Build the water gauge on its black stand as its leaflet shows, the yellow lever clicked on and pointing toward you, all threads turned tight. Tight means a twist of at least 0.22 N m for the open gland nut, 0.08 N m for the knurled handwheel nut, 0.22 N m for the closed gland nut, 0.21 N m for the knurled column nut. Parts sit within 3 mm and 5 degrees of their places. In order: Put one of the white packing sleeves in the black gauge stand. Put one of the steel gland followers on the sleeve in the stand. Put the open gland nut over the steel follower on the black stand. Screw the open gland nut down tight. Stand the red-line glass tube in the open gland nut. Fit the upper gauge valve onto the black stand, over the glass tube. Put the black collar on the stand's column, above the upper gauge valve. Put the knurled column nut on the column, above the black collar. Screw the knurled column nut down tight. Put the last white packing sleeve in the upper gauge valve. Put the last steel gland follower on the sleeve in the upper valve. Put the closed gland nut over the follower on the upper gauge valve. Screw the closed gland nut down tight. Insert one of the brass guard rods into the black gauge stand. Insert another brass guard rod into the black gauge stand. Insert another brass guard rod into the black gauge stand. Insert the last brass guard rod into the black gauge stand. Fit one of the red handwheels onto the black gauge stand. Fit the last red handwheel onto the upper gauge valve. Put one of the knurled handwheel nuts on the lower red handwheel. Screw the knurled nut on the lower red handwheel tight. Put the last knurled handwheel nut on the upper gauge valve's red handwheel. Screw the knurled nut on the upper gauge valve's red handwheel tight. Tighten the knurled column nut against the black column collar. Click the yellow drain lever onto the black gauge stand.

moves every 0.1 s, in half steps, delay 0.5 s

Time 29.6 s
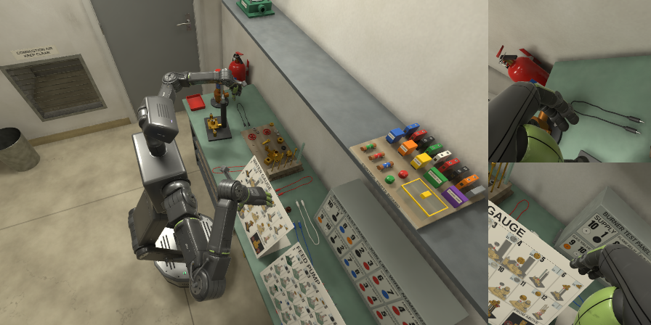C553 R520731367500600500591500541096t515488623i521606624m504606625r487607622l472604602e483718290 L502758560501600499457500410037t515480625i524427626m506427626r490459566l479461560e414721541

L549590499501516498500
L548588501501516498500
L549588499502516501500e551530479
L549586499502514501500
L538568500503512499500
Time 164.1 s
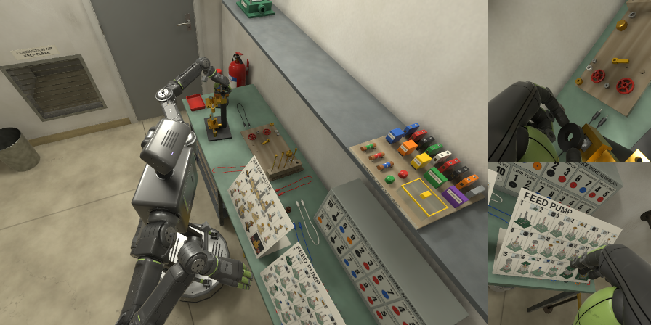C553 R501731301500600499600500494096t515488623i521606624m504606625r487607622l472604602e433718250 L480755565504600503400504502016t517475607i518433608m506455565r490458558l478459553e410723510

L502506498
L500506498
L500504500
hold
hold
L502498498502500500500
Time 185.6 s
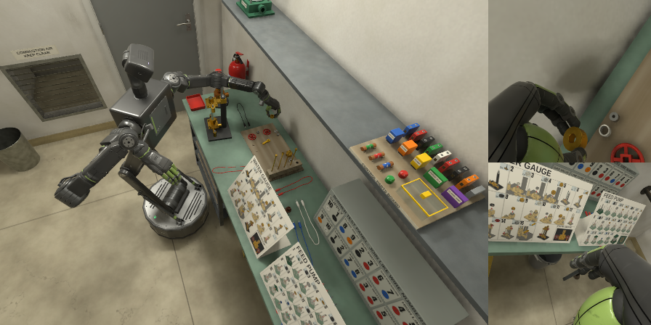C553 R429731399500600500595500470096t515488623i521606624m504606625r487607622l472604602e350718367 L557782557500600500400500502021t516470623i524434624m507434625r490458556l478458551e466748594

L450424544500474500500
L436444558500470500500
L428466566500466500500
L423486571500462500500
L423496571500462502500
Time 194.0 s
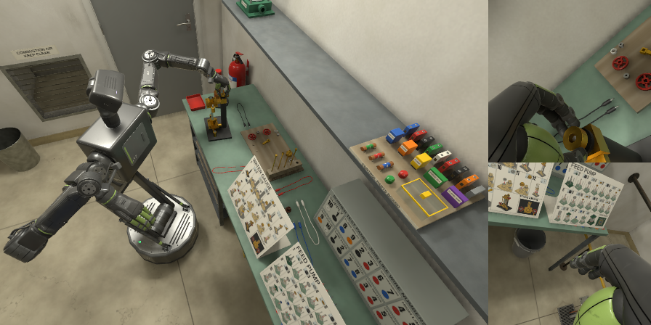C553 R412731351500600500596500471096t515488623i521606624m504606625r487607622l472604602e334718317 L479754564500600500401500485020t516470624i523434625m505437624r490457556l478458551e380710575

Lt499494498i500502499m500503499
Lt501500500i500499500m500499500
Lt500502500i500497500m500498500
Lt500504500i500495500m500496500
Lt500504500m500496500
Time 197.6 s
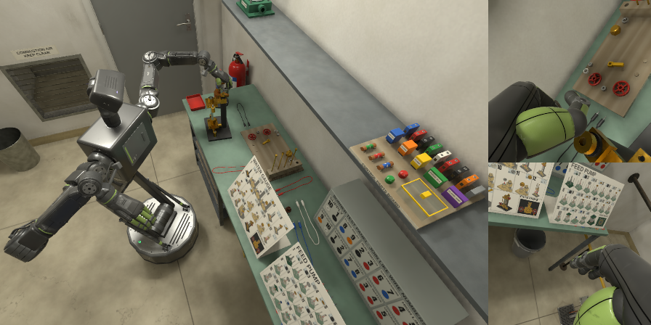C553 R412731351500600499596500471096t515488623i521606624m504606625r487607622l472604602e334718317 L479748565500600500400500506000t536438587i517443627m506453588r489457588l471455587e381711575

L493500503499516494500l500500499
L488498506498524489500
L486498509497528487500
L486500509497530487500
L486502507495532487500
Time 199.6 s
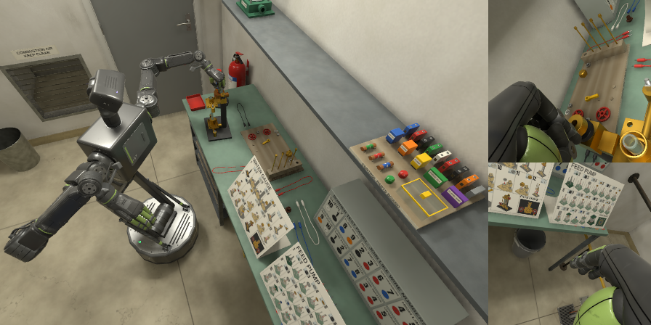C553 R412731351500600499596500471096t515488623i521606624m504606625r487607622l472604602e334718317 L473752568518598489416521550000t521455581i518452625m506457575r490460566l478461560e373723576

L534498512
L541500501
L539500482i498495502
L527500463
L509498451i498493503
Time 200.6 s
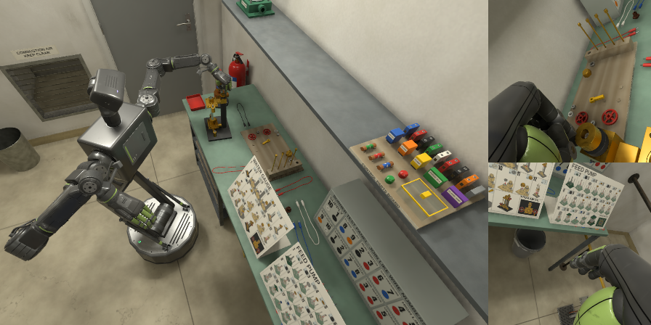C553 R413731352500600499596500471096t515488623i521606624m504606625r487607622l472604602e335718317 L483755564518598489416521550000t521456581i517450625m506457575r490460566l478461560e382723577

L497500540i501507498
L518500547
L537500547i499506498
L547502521500498500500i499499500
L545502490i499495502
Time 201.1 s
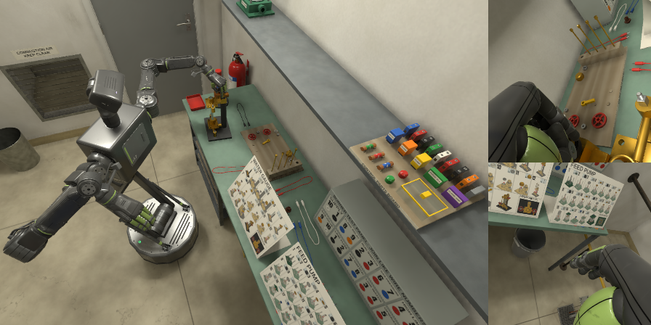C553 R412731351500600500596500471096t515488623i521606624m504606625r487607622l472604602e334718317 L475755562518598488417521551000t521456581i517445627m506457575r490460566l478461560e374723576

L529500463i499498501
L507496450i499498501
L482496451i499497501
L465496465
L459498493
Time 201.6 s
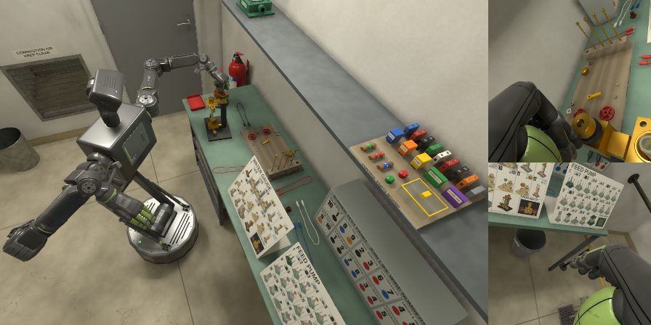C553 R412731352500600499596500471096t515488623i521606624m504606625r487607622l472604602e334718317 L481755569518598489416521550000t521457580i518457623m506457575r490460566l478461560e381723577

L463498516
L480500532
L499500541i500503499
L521500544
L538502529
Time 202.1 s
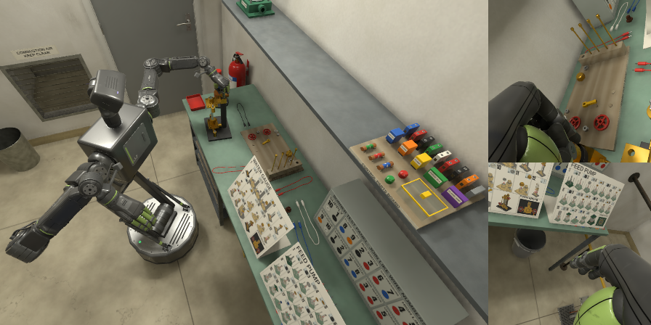C553 R412731350500600500596500471096t515488623i521606624m504606625r487607622l472604602e334718317 L478755560518598490416521550000t521456581i517450625m506457575r490460566l478461560e376722576

L544502506i499497501
L539500482i499495502
L525498463i499494502
L507498450i498493502
L486498454e484502498
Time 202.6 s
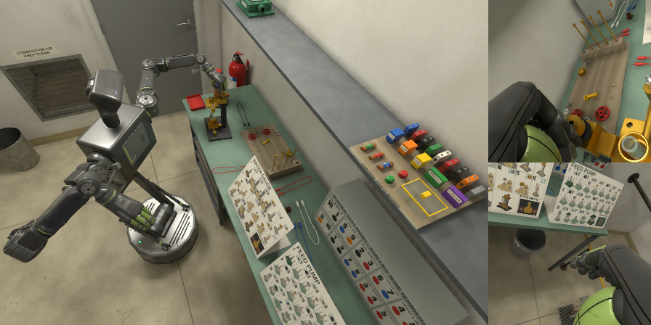C553 R412731351500600499596500471096t515488623i521606624m504606625r487607622l472604602e334718317 L477755569518598489416521550000t521456580i518457623m506457575r490460566l478461560e377723576

L468496470i499499500e466506496
L461496493
L464498514
L478500532i500501500
L497500542i500502500
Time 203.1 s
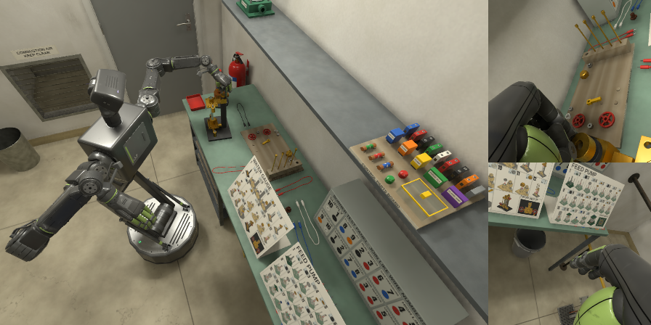C553 R413731351500600500596500471096t515488623i521606624m504606625r487607622l472604602e334718317 L482755562518598489416521550000t521456581i517450625m506457575r490460566l478461560e380722577

L520500548
L538502533
L544502506
L543500483i498493502
L527498463i498492503
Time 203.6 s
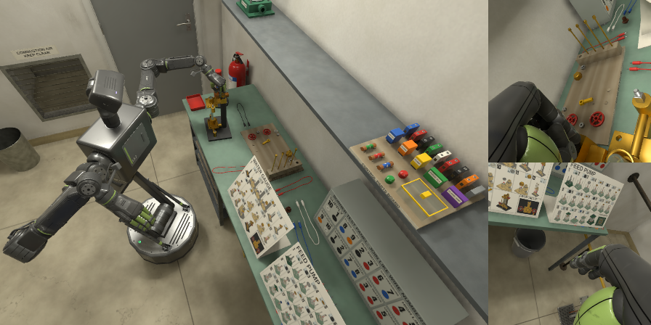C553 R412731350500600500596500471096t515488623i521606624m504606625r487607622l472604602e334718317 L474755565518598489416520550000t521456581i518454624m506457575r490460566l478461560e374724576

L507498452i498492503
L484498453i499494502
L469496473i499499500
L464498494i501504499
L466500513
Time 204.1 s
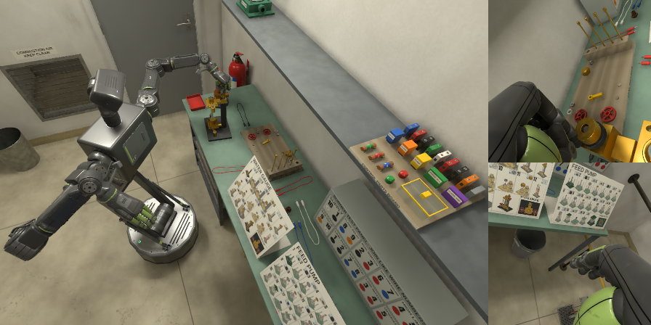C553 R413731352500600499596500471096t515488623i521606624m504606625r487607622l472604602e334718317 L483755567518598489416521550000t521456581i517451625m506457575r490460566l478461560e382723577

L481500531i501507498
L497500540
L518500545i500506498
L539500544i500503499
L546502515
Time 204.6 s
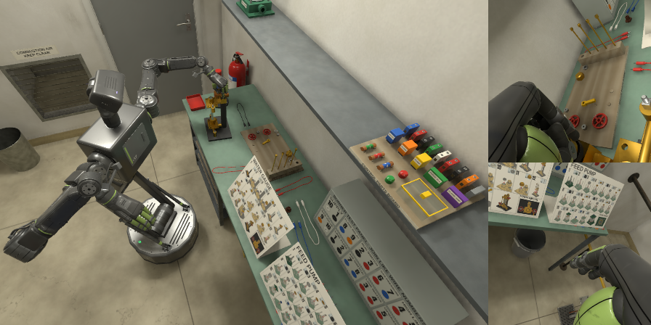C553 R412731351500600500596500471096t515488623i521606624m504606625r487607622l472604602e334718317 L476755561518598489416521550000t521456581i517446626m506457575r490460566l478461560e375723576

L542500487i499495502
L526498465i499496502
L509498451i499495502
L486498452i499496501
L465498463i499500500
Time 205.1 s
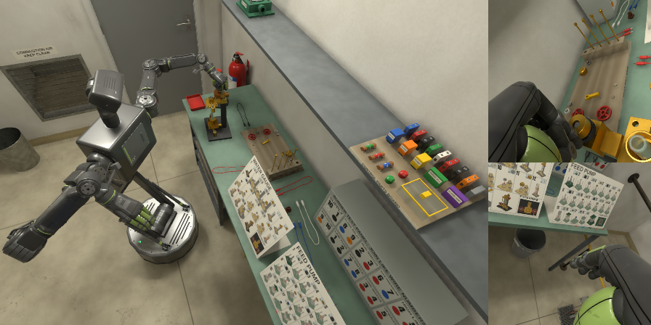C553 R412731352500600499596500471096t515488623i521606624m504606625r487607622l472604602e334718317 L479755569518598489416521550000t521456580i519459622m506457575r490460566l478461560e379723577

L459496493
L464498516
L480500532i500502499
L499502541i500504499
L520502548i501508498
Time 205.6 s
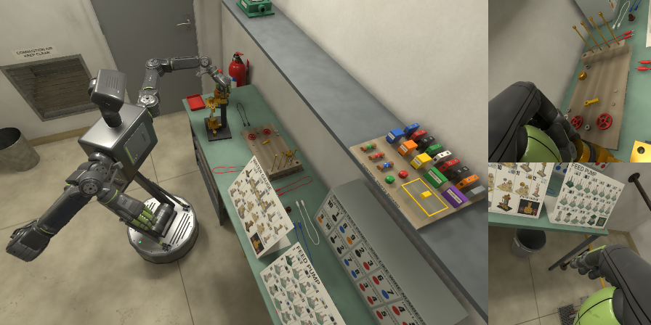C553 R413731351500600500596500471096t515488623i521606624m504606625r487607622l472604602e335718317 L480755560518598490416520550000t521456581i517451625m506457575r490460566l478461560e378722576

L536502549i500510497
L546502541i500511497
L544504524i499508497
L529502500i499507497
L515498469i499497501
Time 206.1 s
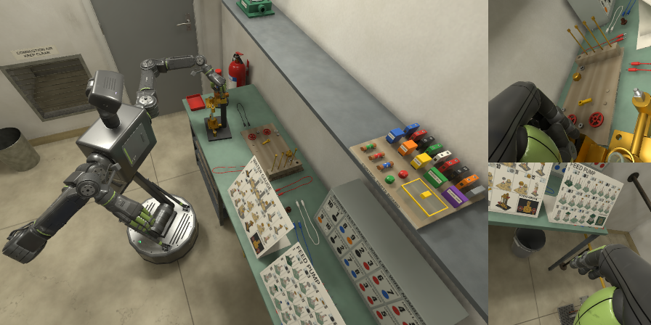C553 R412732349500600500596500471096t515488623i521606624m504606625r487607622l472604602e334717317 L475755563516598488417520552000t521456581i518444627m506457575r490460566l478461560e376723576

L508498467i498492504
Li497490505
Li497489505
Li497489505
L509500498i497488505
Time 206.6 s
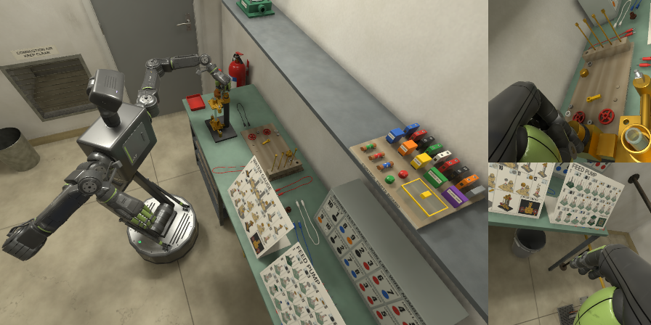C553 R412731353500600499596499471096t515488623i521606624m504606625r487607622l472604602e335717317 L481755566518598489416521549000t521456580i520465618m506457575r490460566l478461560e381723577

L506500499i496486505
L493500494i496488504
L480500487i497489503
L471500493
L467498509i500501500
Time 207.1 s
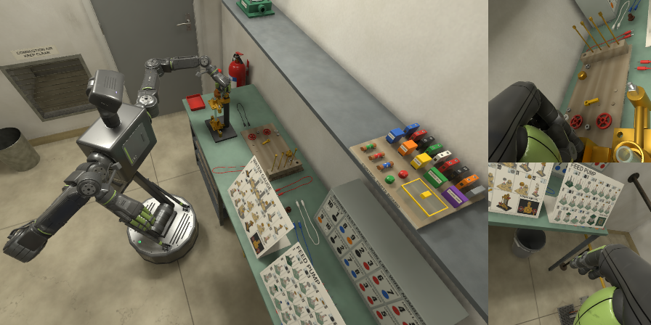C553 R412731351500600500596500471096t515488623i521606624m504606625r487607622l472604602e334718317 L482755562517598489416520550000t521456580i518459622m506457575r490460566l478461560e381723577

L478498524i500502500
L492498533
L503498531
L505498524
L506486512
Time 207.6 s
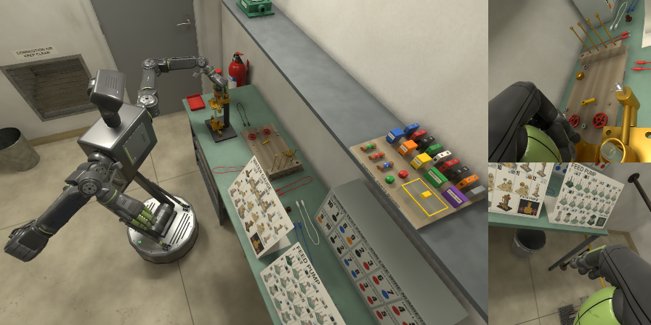C553 R413731351500600499596500471096t515488623i521606624m504606625r487607622l472604602e334718317 L476755562518598490416521550000t521456581i517450625m506457575r490460566l478461560e375723576

L505474505
L498474502
L487478501
hold
L496494499
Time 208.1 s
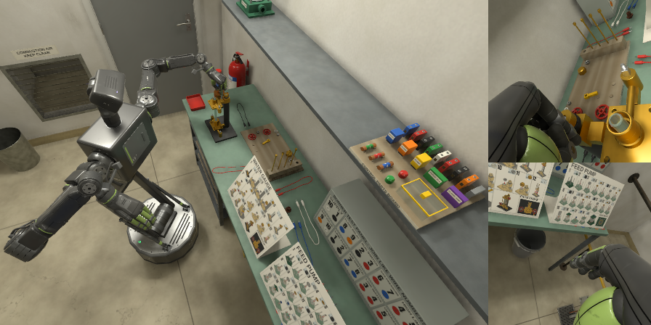C553 R412731351500600499596500471096t515488623i521606624m504606625r487607622l472604602e334718317 L476754569518598489416521550000t521456580i517453624m506457575r490460566l478461560e375723576

hold
hold
hold
hold
hold
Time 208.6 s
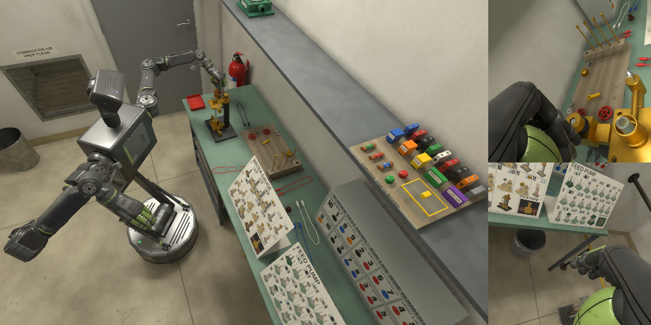C553 R412731351500600499596500471096t515488623i521606624m504606625r487607622l472604602e334718317 L474750570518598490416521550000t521456580i517453624m506457575r490460566l478461560e375723576

L501500496
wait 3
Lt500500501i500497501
Lt500501513i499484504m499499509
Lt497515536i501464505m499490531
Lt495543542i502453501m499462547
Lt495553529i505462498m501447541l501500500
Lt497541510i505473495m501448520
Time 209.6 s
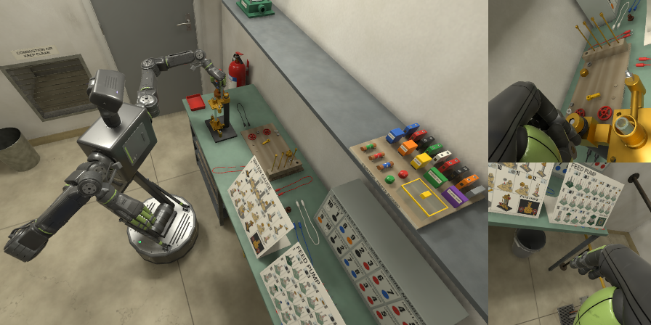C553 R412731351500600499596500471096t515488623i521606624m504606625r487607622l472604602e334718317 L474750570518598489416521550000t521456581i517453624m506457575r490460566l478461560e375723576

Lt499521499i504484496m501471503
Lt500509498i503490497m500486499
Lt500504499
Lm500497500
L502496498500498500500t500487501i500510501m500510500
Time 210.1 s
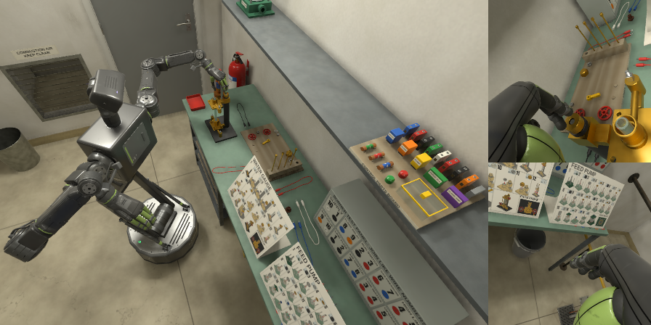C553 R412731351500600499596500471096t515488623i521606624m504606625r487607622l472604602e334718317 L474750570518598489416521550083t515504625i521404627m506408626r490460566l478461560e375723576

L503492497500490500500t500484501i500516501m500512500
L505488495502480502500t500485501m500512500e492494498
L507484495503472505500t500489500i500511500m500512500
L508480494503466505500t500487500i500512500m500512500
L508478494503464505500t500487500i500512500m500512500
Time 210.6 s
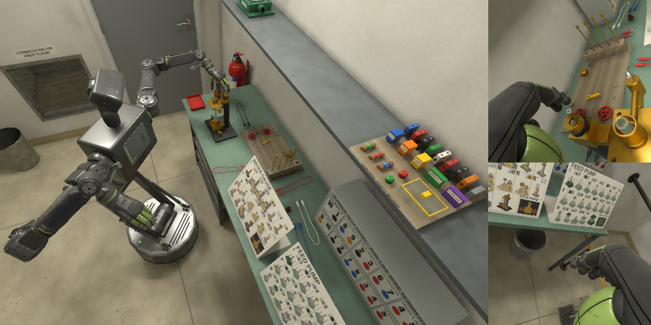C553 R412731351500600499596500471096t515488623i521606624m504606625r487607622l472604602e334718317 L474750570518598489416521549096t515510624i524396625m506396625r490460566l479461560e375723576

L510480494501466504500t500489500i500512500m500512500
L512482494501466504500t500492500i500505500m500512500
L510486494501464504500t500498500i500505500m500505500
L510492494501464504500t500498500i500503500m500504500
L510496494501464504500i500502500
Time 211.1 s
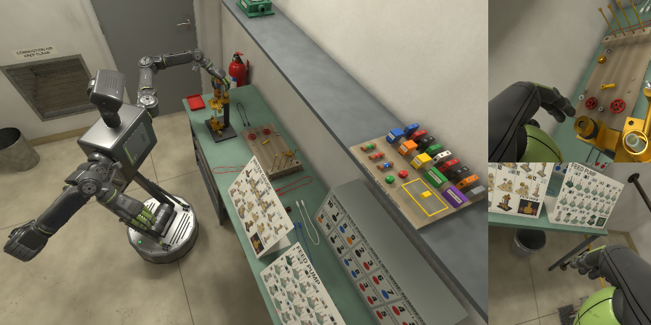C553 R412731351500600499596500471096t515488623i521606624m504606625r487607622l472604602e334717317 L476746569516599496405517526054t515487625i524419625m506417625r490460566l479461560e372717575

L510502494499464504500t499500500i500501500
L510506494499464504500t500496499i500503499m500502499
L510506494499464506500t500499500i500501500m500501500
L510506494499464506500t500499500
L511508496499464504500
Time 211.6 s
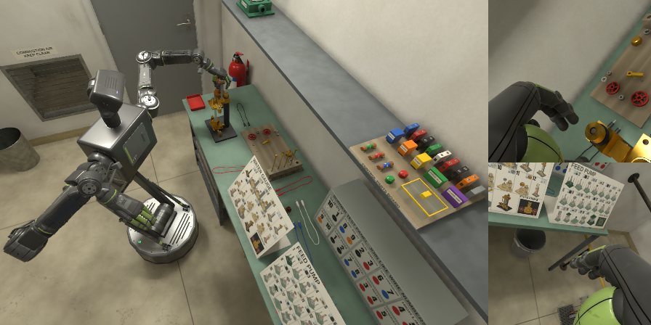C553 R412731351500600499596500471096t515488623i521606624m504606625r487607622l472604602e334717317 L478743568512599501401512493038t515480625i524427625m506427625r490460566l479461560e374708574

L511508496499464504500
L510506494499464504500e538504504
L510506494497464503500
L509506496497466503500
L509508496497464503500
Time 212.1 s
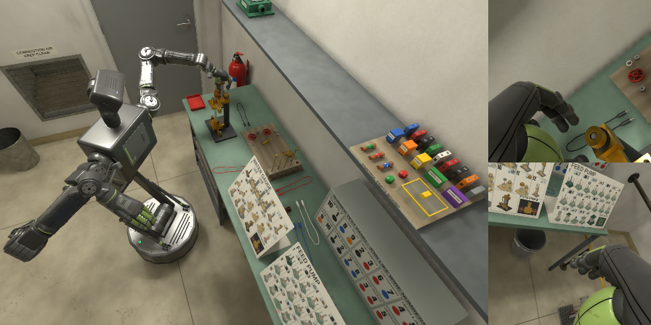C553 R412731351500600499596500471096t515488623i521606624m504606625r487607622l472604602e334717317 L481746567507600503408508460035t515479624i524428625m506429625r490460566l479461560e380703573

L507508495497464503500
L507506495497468503500
L507504495497476503500
L505504497498484502500
L500500498500492502500
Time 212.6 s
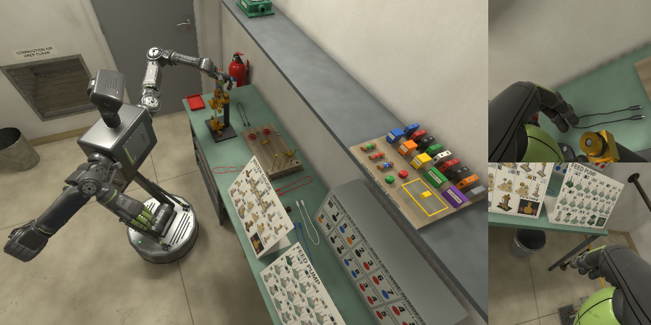C553 R412731351500600499596500471096t515488623i521606624m504606625r487607622l472604602e334717317 L483748566503600502427503432035t515479624i524428625m506429625r490460566l479461560e391704574

hold
hold
hold
hold
L500506500
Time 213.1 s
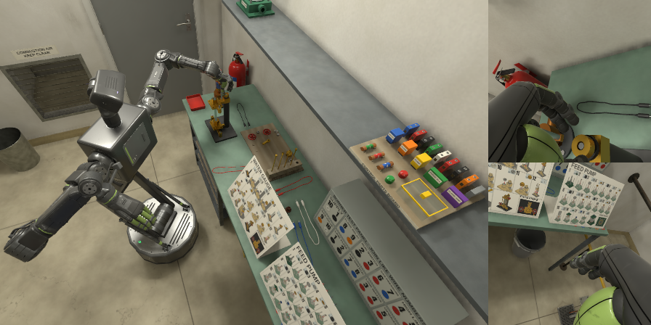C553 R413731351500600499596500471096t515488623i521606624m504606625r487607622l472604602e334717317 L485750565500600500442500418035t515479624i524428625m506429625r490460566l479461560e399708575

L500514500
L498520498
L497522497
L498518500
L500512500
hold
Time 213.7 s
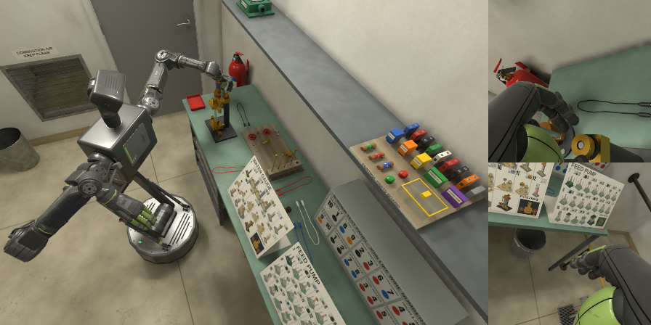C553 R413731351500600499596500471096t515488623i521606624m504606625r487607622l472604602e334717317 L484751565500600500442500419035t515479624i524428625m506429625r490460566l479461560e399708575

hold
hold
hold
hold
L498498500
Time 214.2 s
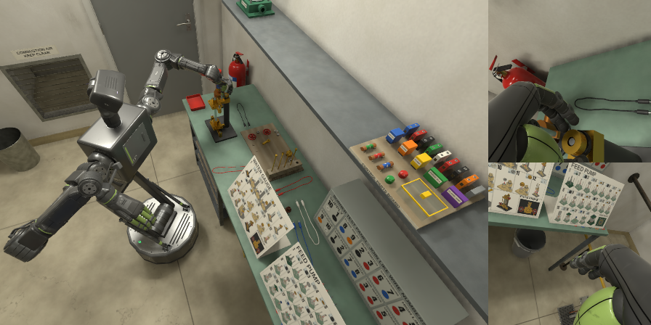C553 R412731351500600499596500471096t515488623i521606624m504606625r487607622l472604602e334717317 L484756565500600500442500419035t515479624i524428625m506429625r490460566l479461560e398707575

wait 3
Lt500495500i500505500m500505500
hold
Lt500495500i500505500m500505500
Lt500495500i500505500m500505500
Lt500501500i500505500m501505500
Lt500501500i500505500m501505500
Lt500498500i500501500m500501500
Lt501487497i499504499m499504498r500500499l500499499
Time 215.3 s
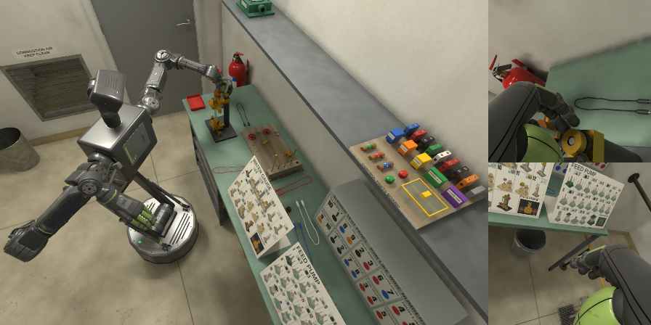C553 R413731351500600499596500471096t515488623i521606624m504606625r487607622l472604602e334717317 L484756565500600500442500419027t515475624i524432625m506433625r490460566l479461560e398707574

Lt502477493i499508497m499508496r500500497l501500497
Lt503472490i498512496m499512495
Lm500512495r500500497l501499497
Li498512496m500513495r500500497l501499497
Lt502481494i499509497m500509496
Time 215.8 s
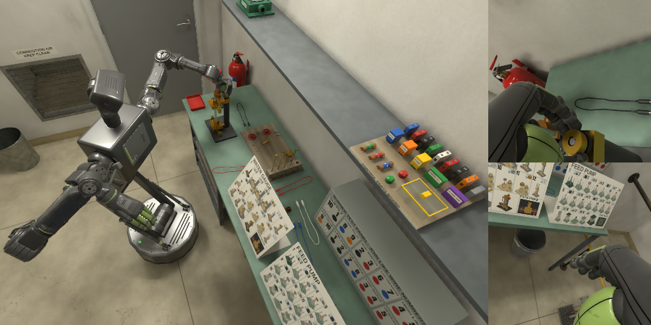C553 R413731351500600499596500471096t515488623i521606624m504606625r487607622l472604602e334717317 L484756565500600500442500419022t515474625i524437626m506437626r490460566l479461560e398707575

Lt501482495r500500497l500500498
Li499508497r500500497l500500498
L500498500500508500500l500500498
L500498500500522500500
L500498500500534500500m500508497r500499498l500499498
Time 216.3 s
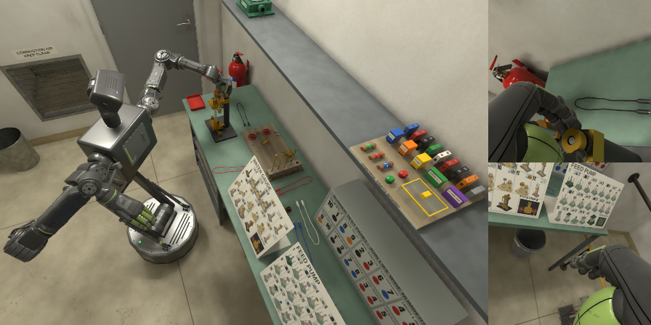C553 R412731351500600500596500471096t515488623i521606624m504606625r487607622l472604602e334717317 L484756565500600500442500419019t515472624i524438625m506437625r490460561l479460555e398707575

L500498500500538500500t501478493i498509497m500509496
L500498500500536500500t500476492i498510497m500510496
L500498500498536500500t500473490i498512496m500511495r499499499l500499499
L502498500498528498500t499474491
L502498500500514498500r499498499
hold
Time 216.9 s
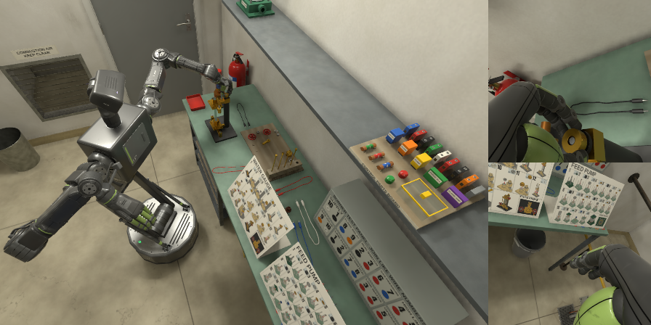C553 R412731351500600500596500471096t515488623i521606624m504606625r487607622l472604602e334717317 L484756565500600500428500431019t517472624i524438625m505438625r491459557l479460552e393705574

hold
L502498498500516500500
L502498498500532500500
L502498498498536500500t497474491
L502498498498536500500
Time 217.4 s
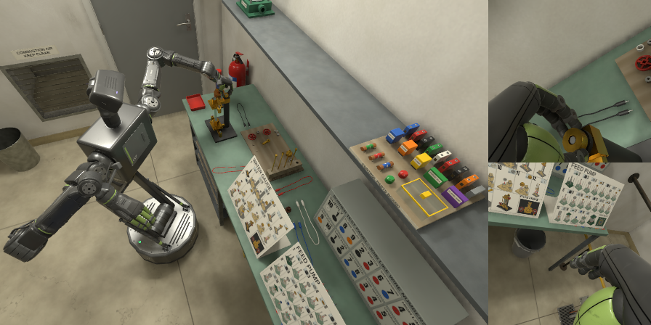C553 R412731351500600500596500471096t515488623i521606624m504606625r487607622l472604602e334717317 L484756565500600500414500449019t518472624i524438625m505438625r490458556l478458551e389703574

L502498498500538500500
L502498498500536500500
L502498498500522500500
hold
hold
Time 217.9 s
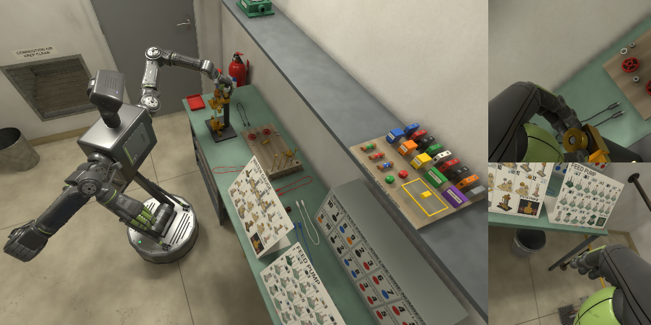C553 R412731351500600499596500471096t515488623i521606624m504606625r487607622l472604602e334717317 L484756565500600500405500469019t517472624i524438625m505438625r490457556l478458551e385704574

L502498498498508500500
L502498498498516502500
L502498498500520502500t496474491m501511496
L500500498500520500500
L500500498500520500500
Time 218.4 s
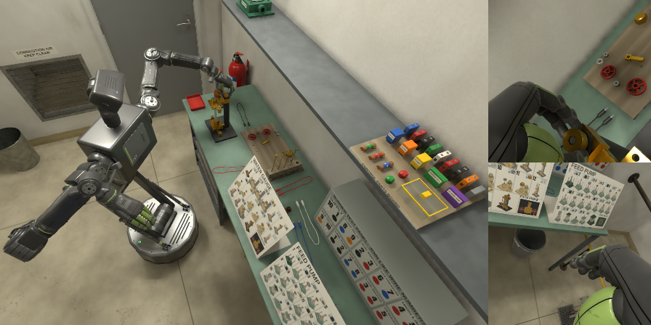C553 R412731351500600499596500471096t515488623i521606624m504606625r487607622l472604602e334717317 L484756565501600500401501488019t517472624i524438625m505438625r490457556l478458551e385705574

L500500498500518500500
hold
L502500498500504502500
hold
hold
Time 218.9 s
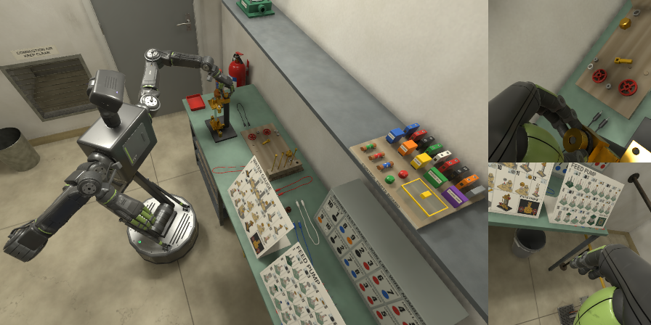C553 R412731351500600499596500471096t515488623i521606624m504606625r487607622l472604602e334717317 L484755565501600500400501503019t516472624i524438625m506437625r490457556l478458551e384707575

L500500498498508500500
L500500498498516500500
L502500498500520502500
L502500498500520502500
L500500498500518502500
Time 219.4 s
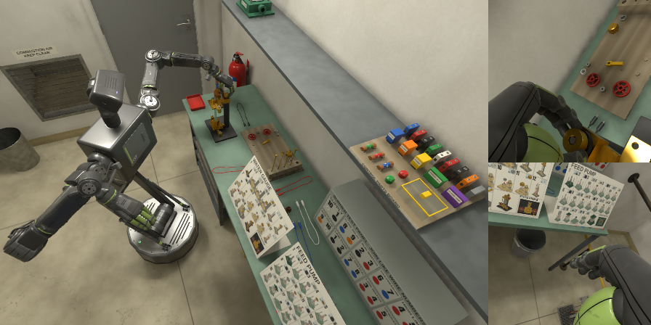C553 R412731351500600500596500471096t515488623i521606624m504606625r487607622l472604602e334717317 L484755565500600500400500509019t516472624i524438625m506437625r490457556l478458551e385708575

L500500498500518500500
L500500498500512500500
hold
hold
L502500500500508502500
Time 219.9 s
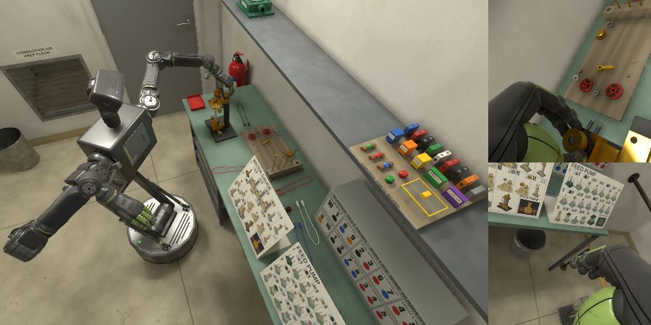C553 R412731351500600499596500471096t515488623i521606624m504606625r487607622l472604602e334717317 L484755565501600500403501524019t515472624i524438625m506437626r490457556l478458551e386711576

L502500500500516502500
L500500498500520500500
L500500498500520500500
L502500500500520502500
L502500500500518502500t500474490m499512494
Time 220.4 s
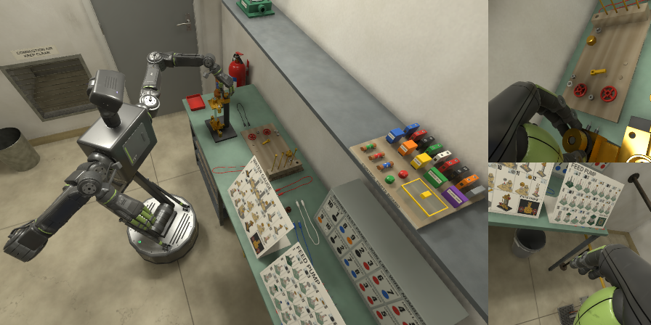C553 R412731351500600499596500471096t515488623i521606624m504606625r487607622l472604602e334717317 L484755565501600500405501530019t515472624i524438625m506437626r490457556l478458551e387712576

hold
L500500498500504500500
hold
hold
L502498500500508500500
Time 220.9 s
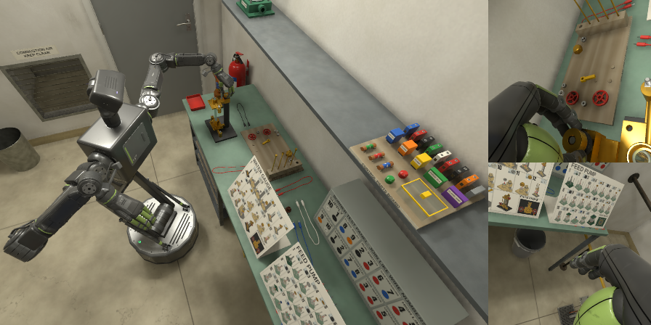C553 R412731351500600499596500471096t515488623i521606624m504606625r487607622l472604602e334717317 L484756565500600500412500547019t515472624i524438625m506437626r490457556l478458551e390714576

L502498500500516500500
L502498498500518502500
L502498498500518502500
L502498498500520500500
L500498498500518500500
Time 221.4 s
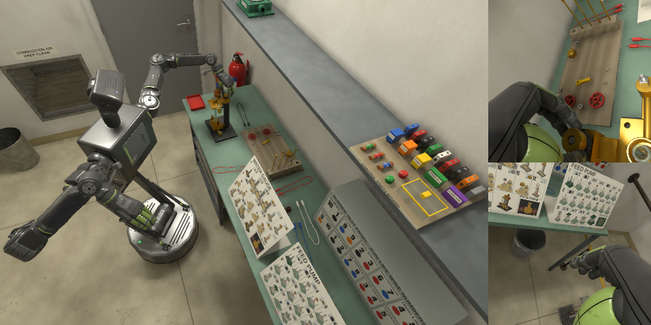C553 R412731351500600499596500471096t515488623i521606624m504606625r487607622l472604602e334717317 L484756565501600500414501551019t515471624i524438625m505437625r490457556l478458551e390715576

L500498498500512500500
hold
hold
L502498498500508500500
L502498498500516500500
